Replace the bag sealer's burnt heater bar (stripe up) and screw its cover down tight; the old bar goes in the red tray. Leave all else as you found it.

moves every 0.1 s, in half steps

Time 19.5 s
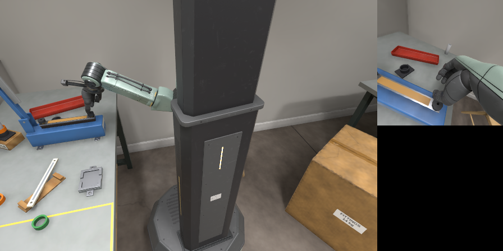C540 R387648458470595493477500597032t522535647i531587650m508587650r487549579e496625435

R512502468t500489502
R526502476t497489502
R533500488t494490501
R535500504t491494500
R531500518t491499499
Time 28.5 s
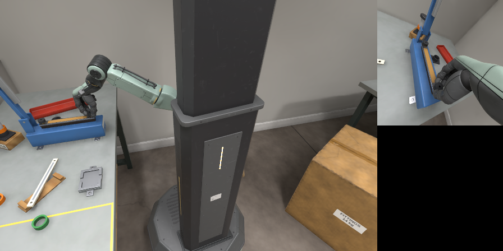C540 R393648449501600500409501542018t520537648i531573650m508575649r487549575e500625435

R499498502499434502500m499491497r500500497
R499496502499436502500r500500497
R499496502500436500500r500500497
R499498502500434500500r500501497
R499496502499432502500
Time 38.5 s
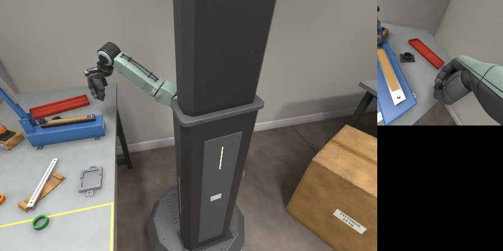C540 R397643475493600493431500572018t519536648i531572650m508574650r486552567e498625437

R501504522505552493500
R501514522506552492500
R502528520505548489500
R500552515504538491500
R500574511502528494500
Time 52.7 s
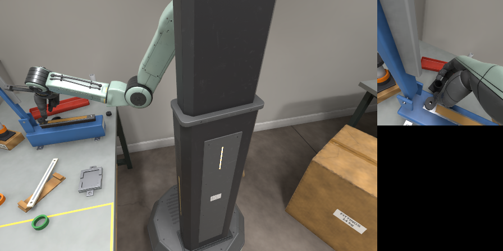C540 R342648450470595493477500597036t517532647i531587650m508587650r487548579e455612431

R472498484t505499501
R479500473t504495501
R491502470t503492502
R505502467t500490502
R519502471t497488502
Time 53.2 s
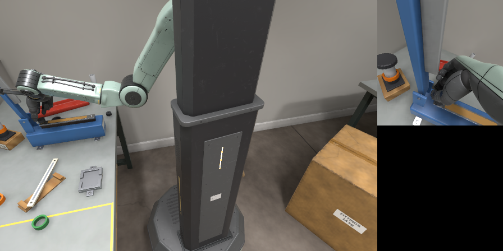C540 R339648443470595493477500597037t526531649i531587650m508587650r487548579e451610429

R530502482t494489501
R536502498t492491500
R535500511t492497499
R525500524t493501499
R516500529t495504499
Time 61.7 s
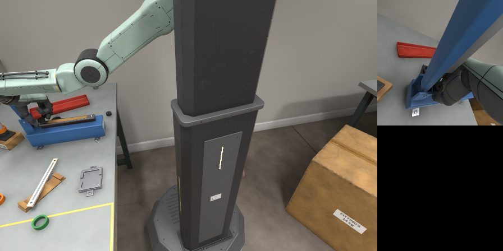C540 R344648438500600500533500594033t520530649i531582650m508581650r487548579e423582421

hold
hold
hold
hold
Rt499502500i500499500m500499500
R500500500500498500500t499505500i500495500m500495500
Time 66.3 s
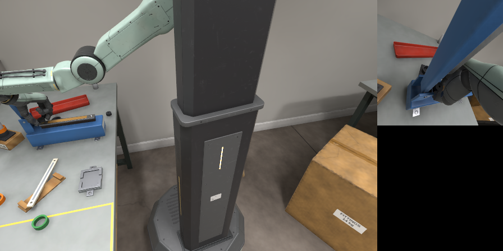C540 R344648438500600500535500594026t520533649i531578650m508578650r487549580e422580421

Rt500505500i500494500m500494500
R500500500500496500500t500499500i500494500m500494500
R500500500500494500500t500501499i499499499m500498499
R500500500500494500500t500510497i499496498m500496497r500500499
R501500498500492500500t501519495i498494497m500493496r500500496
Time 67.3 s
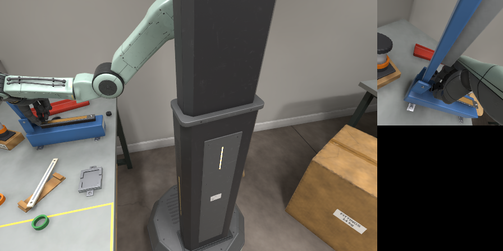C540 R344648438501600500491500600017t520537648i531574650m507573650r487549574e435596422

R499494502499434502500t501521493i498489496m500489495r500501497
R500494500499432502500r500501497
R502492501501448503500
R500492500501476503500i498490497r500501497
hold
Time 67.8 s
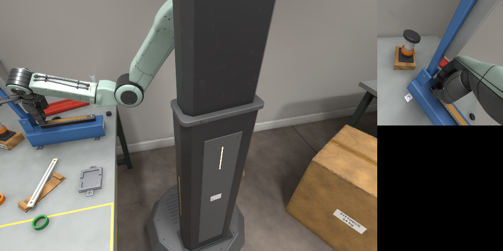C540 R344648438500600501445500584017t521537648i531574650m508573650r487550570e448607427

hold
R500492500500504500500t500515496i498493498m500492497r500501500
R499494502500506500500t500504499i500498499m500498499r500500501
Rt500499500i500500499m500501500
R500494500500504500500i500501500
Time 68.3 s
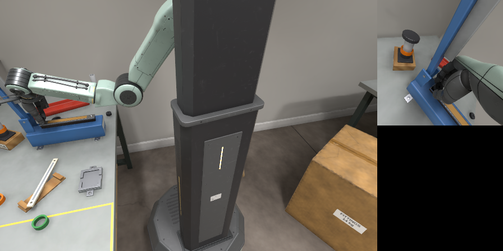C540 R344648438500600501447500585019t520535649i531574650m508574650r487551569e447607426

R500496500500506500500t500500499
R503500499500510500500i500502500m500501499
R503502499498528499500t501498500i500504500m500503500
R500502500498548499500t500495500i500507500m500508500r500499504
R500502500501560498500t500494500m500507500r500499506
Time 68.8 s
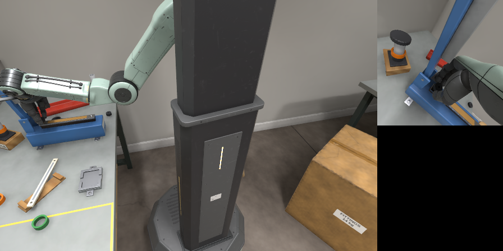C540 R344647438500600500467500594027t520532649i531579650m508578650r487550570e442603425

R501504498501564498500t500497500m500504500r500498507
R500502500501564498500t499500500r500499506
R502500501500556500500t500501500r500499505
R501498503500546500500t500501500
R499500502500542500500t500501500
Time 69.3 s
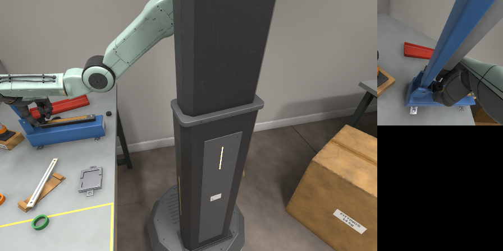C540 R344648438500600500518500598033t520530648i531582650m508582650r487548579e426586421

R500500500500530500500
R501500498498514499500
hold
hold
R500500500500498500500m500499500
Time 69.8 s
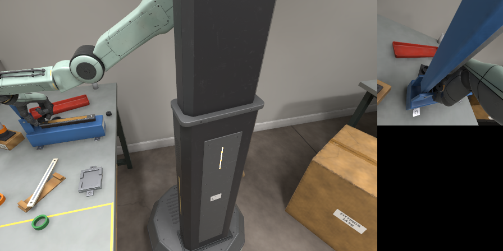C540 R344648438500600500536500593032t520531648i531582650m508582650r487548579e421579421

R500500500500496500500t500503500i499496500m500496500
R500500500500496500500t500504500i499495500m500494500
R500500500500496500500t500504500
R502500501500496500500t500504500i500495500m500494500
R502498501500496500500t500504500i500495500m500494500
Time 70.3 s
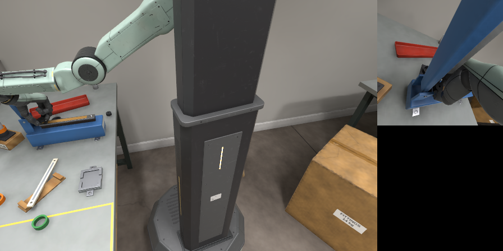C540 R344648438500600500533500594023t520534649i530577650m508575650r487548579e422581421

R500498500500494500500t500499500i500495500m500494500
R500500500t500503499i500498499m500498499
R500500500500492500500t501512497i499495498m500495497r500501498
R501500498500476500500t501520494i499492497m500492495r500500496
R500498500502460501500t501522493i499490497m500491495
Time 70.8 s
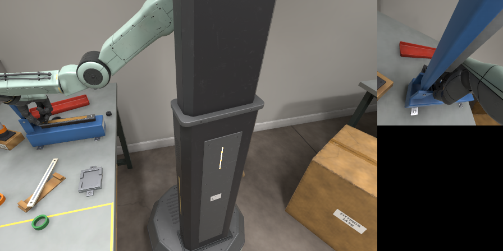C540 R344648438501600500522500598018t520536648i531575650m508573650r487549577e426586421

R500496500502450501500m499490496r500500496
R500496500500442500500r500500497
R499494502499438502500t501520494i498490497r500500497
R501494503499434502500r500501497
R502492501499430502500
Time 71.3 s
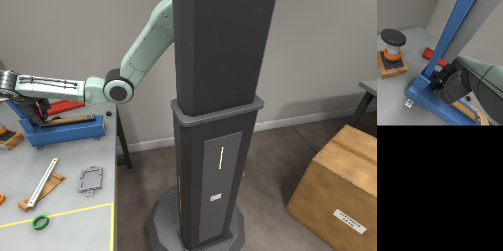C540 R344648438501600500466500594017t520537648i531574650m507572650r487549572e442603425

R502492501502448501500r500501497
R499492502502478501500
R499492502499496502500i498490497r500501497
hold
Rt500519494
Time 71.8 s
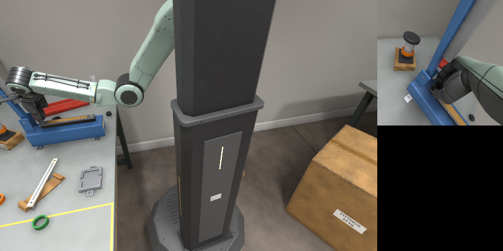C540 R344647438500600501445499583017t521537648i531574650m507572650r487550568e448607427

Rt500509498i499495499m500496498
R500504500500504500500t500499500i500500499m500499500r500499501
R501502498500506500500i500501500m500501500
R501500498
R500500500500504500500t500500499i500501500m500501500
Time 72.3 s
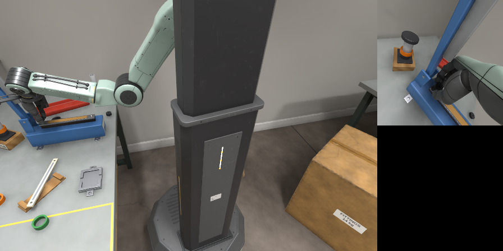C540 R344647438500600501447499585020t521535649i531576650m507573650r487549569e447607426

R500500500500506500500t500499500i500501500m500502500
R500500500499520497500t500495500i500505500m500506500r500500501
R500502500498542499500t499494500i499507500m501510499r500499506
R500502500500556500500i499505500m501507499r500499507
R501502498501562498500t499499500m501503500r500499507
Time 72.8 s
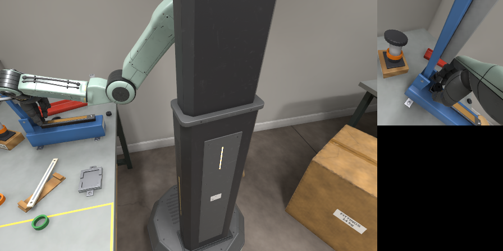C540 R344648438500600500468500595032t521530648i531581650m507581650r487549572e440601424

R500500500501564498500r500500505
R500500500500560500500r500500504
R500500500500552500500
R499500502500546500500
R499500502500536500500
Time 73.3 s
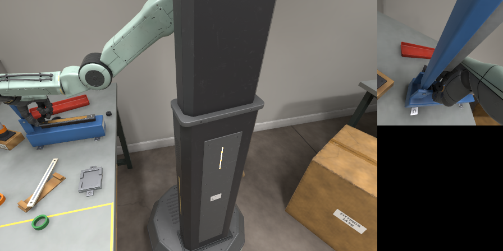C540 R344648438500600500524500597033t520530648i530582650m508582650r487548579e424584421

R500498500500518500500
hold
hold
hold
hold
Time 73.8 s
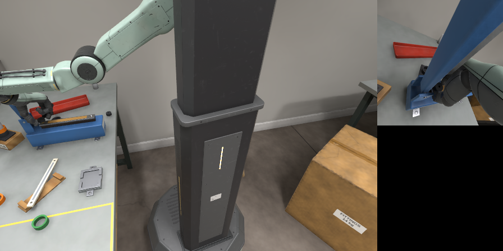C540 R344648438500600500535500594033t520530648i530582650m508582650r487548580e421580421

R500500500501498498500t499502500i500498500m500497500
R500500500500496500500t499504500i500495500m500495500
R500500500500496500500m500495500
R502500501500496500500t500504500i500495500m500495500
R500498500500496500500t500503500i500495500m500495500
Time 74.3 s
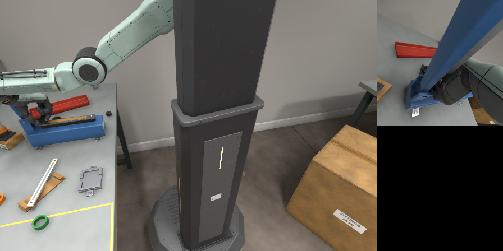C540 R344648438500600500532500595023t519534648i530577650m508576650r487548580e422581421

R500500500500496500500t500504500i500495500m500495500
R500500500500494500500t500499500i500499500m500494500
R500500500500492500500t501504499i500498499m500498499
R500500500500478500500t501512497i499494498m500495497r500500497
R501500498500460500500t502519494i499491497m499493495r500500496
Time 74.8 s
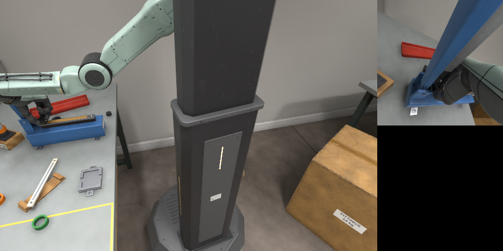C540 R344648438501600500522500597019t520535648i531574650m508573650r487548579e425586421

R500498500500448500500t501515496i499493498m500493497
R500496500499442502500t500513496m500494497r500500496
R499496502499438502500t497513497
R497496501499434502500t495515495i499491497m500493497r500500497
R498494499499430502500t493518494i498490497r500501497
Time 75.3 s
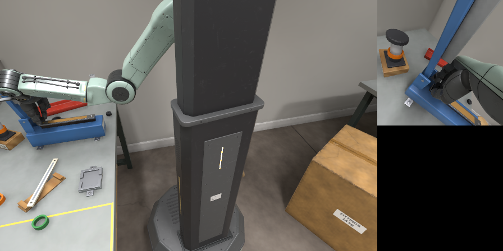C540 R344648438501600500461500592017t524537648i531573649m508573649r487548573e442602424

R502496501502446501500t492519494m500492497r500501497
R504498502502476501500t497519494i499493498m500489496r500501497
R502502501m500488495r500501497
Rt500515495i499496498m500489495
Rt500512496i499497499m499490495r500501498
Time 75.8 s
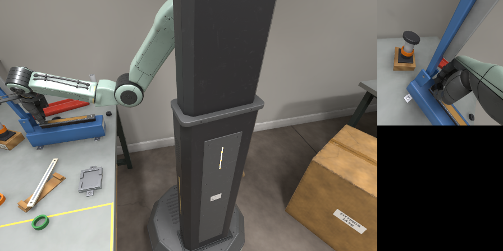C540 R344647438500600501445499584017t519537648i531571649m509575650r487550568e448607427

R500498500t500512497m499490496r499502499
R500492500i500498500
R502486501
R504482506497500503500
R511486520494506508500i499497499
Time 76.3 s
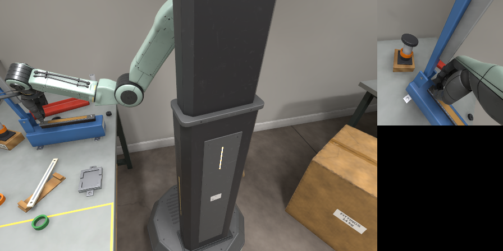C540 R344644439498600499446500584018t519537648i531572649m508575650r486552567e448607427

R524496541492512514500
R537500564490518518500
R547500588490524518500
R549508598497528507500
R547522597503528493500t500515496i499496499m500489496
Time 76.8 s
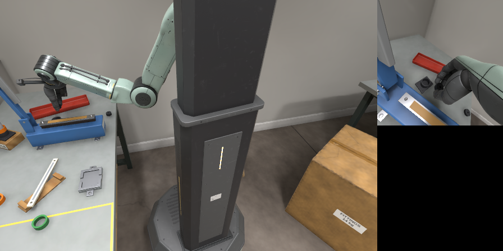C540 R355645460486599495465500594018t519537648i530572649m508575650r486552567e459614435

R538544582505524483500t500517495i499495498m500488495
R529566565507520479500t500519494i499494498m499487495
R517580542506512481500m499487494
R509586519505506489500
R504574506
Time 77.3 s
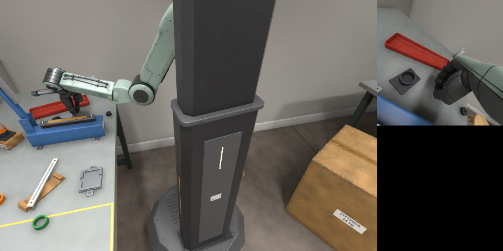C540 R362665473500600500477500597017t519537648i530571649m508575650r486552567e458614438

R502556501
R501536498
R501522498
R500512500t500515496i499496499m500489496
R500508500t499512496i500498499m500490496
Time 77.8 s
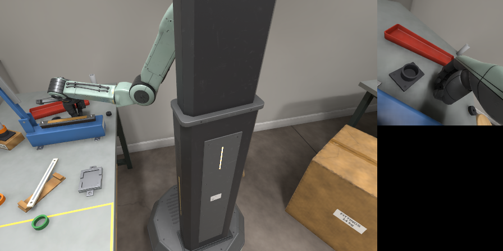C540 R362673473500600500477500597017t519537648i530572649m508575650r486552567e459614438

R500504500
hold
Rt499514496
hold
Rt500515496i499497499
Rt500507498i500498499m500495498
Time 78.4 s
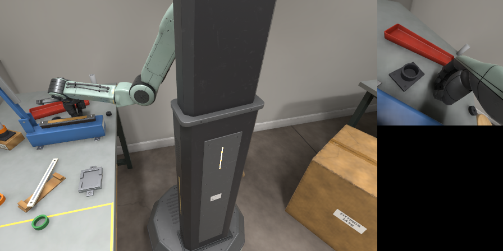C540 R362673473500600500477500597018t519537648i531572649m508575650r486552567e459614438

R500502500499500502500t500499500i501500500m500499500
R500502500498500504500i500501500m500501500
R500502500498500506500t500499500
R502500501i499502500m500501500
R502500501500500504500t500499500i500502500m500502500
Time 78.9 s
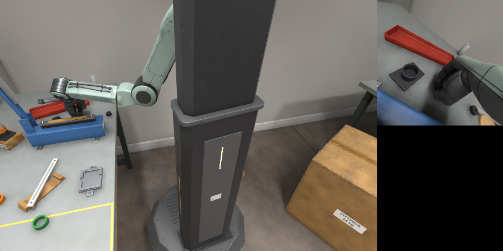C540 R362673473497600499477500597022t519534648i531573649m508577650r486552567e460615438

R500492500500500504500t500495500i500506500m500506500r500499501
R500480500t500490501i500510501m500511500r500498505
R500460500t500492501i500510501m500509500r501497508
R500438500t500496501m500504500r501497508
R503420493498500504500r500499506
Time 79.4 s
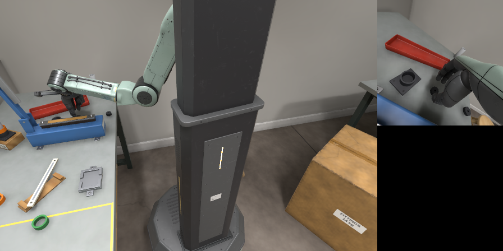C540 R362662473494600499477499597041t519526649i531585650m508587650r487548576e461615438

R506412481497500512500t500501500r500500504
R514416463495500522500i500501500r500500503
R521426442492500529500
R523448423493500527500
R524472410496500520500
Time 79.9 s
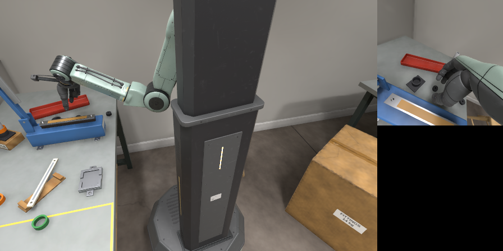C540 R366643458473596494477499597040t519526649i531586650m508586650r487548579e471619435

R520494415
R513512429500500496500
R507530453502500486500
R502546475504500482500
R500546489502498486500
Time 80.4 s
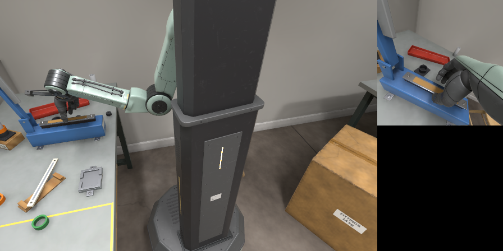C540 R369650444480598496478499597040t519526649i531586650m508586650r487548579e473620430

R499532497500498491500
R500516500500500496500
hold
hold
R500500500501500498500t500502500m500499500
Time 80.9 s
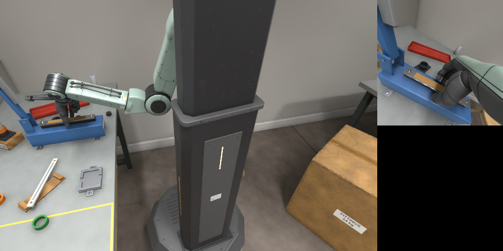C540 R369653444483598496477500597040t519526649i531586650m508586650r487548579e472619430

R500500500502500496500t500505500i500497500m500496500
R498500499500500496500t500506500i500495500m500495500
R498500499500500496500t500506500m500495500
R500500500502500496500t500505500i500495500m500495500
R500500500502500496500t500505500i500495500m500495500
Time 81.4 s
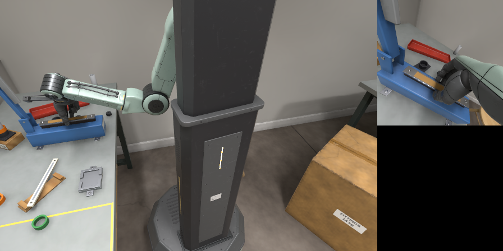C540 R369653444487599497477500597026t519534649i531580650m508579650r487548579e470619430

Rt500505500i500495500m500494500
R499498502501500498500t500500499i500495500m500494500
Rt500504499i500499500m500498499
R500500500t501512497i499497499m500496498r500500498
Rt502520495i499495498m499494497r500500496
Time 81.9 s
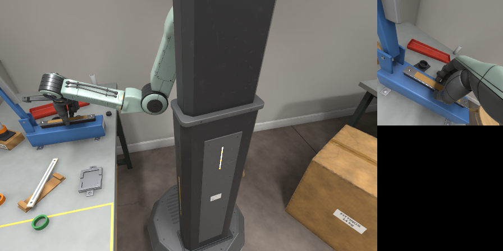C540 R369653444488599498477500597022t519535649i531576650m509576650r487548579e469618429

R500496500t502520494i499493497m499492496
R500492500t502520494i499492497m499491496r500500496
R499484502r500500497
R499478502i499492498r500500497
R502478501r500501497
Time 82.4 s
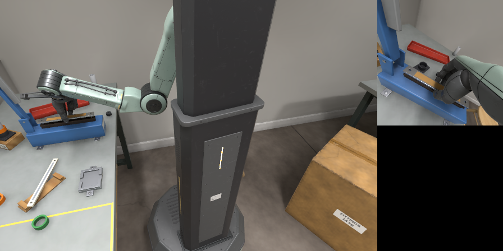C540 R368649444488599498477500597021t520536649i531576649m508576650r487548573e468618429

R502478501
R500484500t501518495i499491498r500501497
R500490500
Rr500501497
R500498500
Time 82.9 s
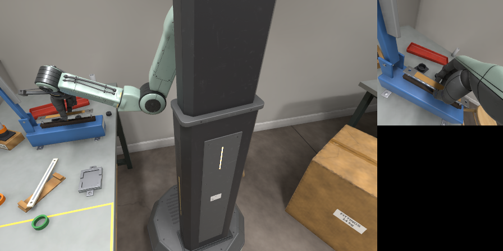C540 R369646444488599498477500597021t519536649i531576650m508576650r487550569e467618429

hold
Rr500502499
hold
R502498510
R505498519
R509500539
R516500559499500502500
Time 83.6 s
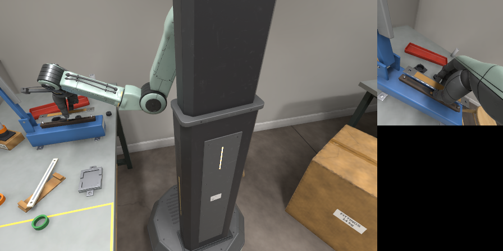C540 R369646449488599498477500597021t519536649i531576650m508576650r487552567e468618431

R519498576
R522500586499500502500
R522514584499500502500
R519530578501500503500
R515552561
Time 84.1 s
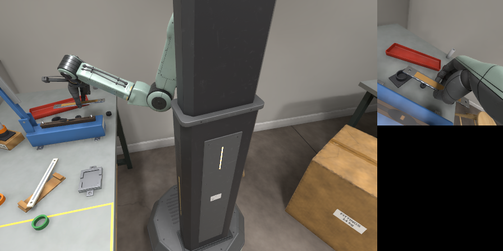C540 R374648469487599496477501597021t519536649i531576650m508576650r487552567e475621438

R511568540
R506572520501500503500
R503568508
R501552503
R500534500
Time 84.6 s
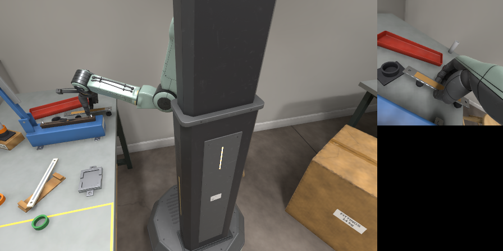C540 R376667477486599496477500597021t519536649i531576650m508576650r487552567e480622439

R499522497
R501514498
R500508500
R500504500
R500502500
